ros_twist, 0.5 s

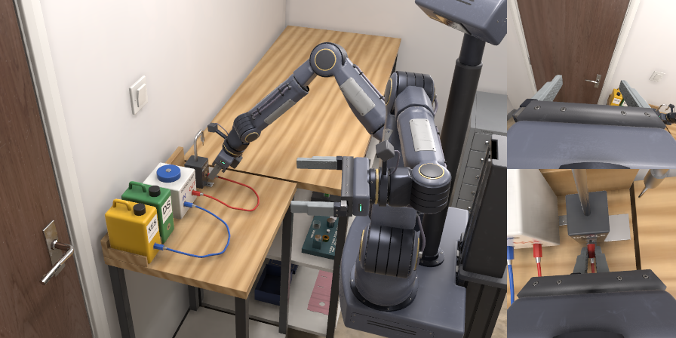R 647 -223 48, 52 0 -86, 0 -100 0, 13. L 230 355 496, 98 17 -7, 17 -98 9, 110. Base. Camera 45 1180 1103, 26 -78 -56, -95 -32 0

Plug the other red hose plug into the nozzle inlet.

right_twist: {linear: {x: 0.018, y: 0.000, z: 0.005}, angular: {x: 0.00, y: 0.00, z: 0.00}}
right_gripper: {position: 0.000}
left_twist: {linear: {x: -0.003, y: 0.000, z: 0.000}, angular: {x: 0.00, y: 0.00, z: 0.00}}
left_gripper: {position: 0.110}
cmd_vel: {linear: {x: -0.001, y: 0.000}, angular: {z: -0.001}}
